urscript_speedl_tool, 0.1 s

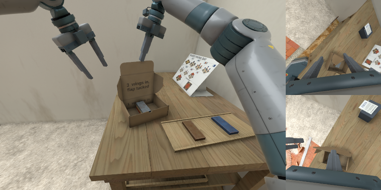R -5 88 567, -33 94 6, 85 27 45, 0. L -210 123 469, 24 92 31, 49 -39 78, 86. Base. Head -8 28. Camera 389, 0 48 88, 100 0 0

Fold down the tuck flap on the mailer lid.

speedl(in_tool([-0.090, -0.004, -0.002, 0.00, 0.00, 0.00]), a=5) # right
rq_move(255) # right
speedl(in_tool([0.000, 0.000, 0.000, 0.00, 0.00, 0.00]), a=5) # left
rq_move(84) # left
set_base([0.000, 0.000, 0.00])
set_head([0.00, 0.00])
